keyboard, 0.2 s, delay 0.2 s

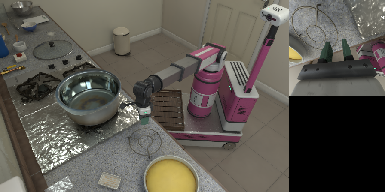R 0 826 722, 3 99 -13, -22 13 97, 30. Camera 912, 0 68 74, 100 0 0

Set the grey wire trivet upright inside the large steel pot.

> a5 f20 s4
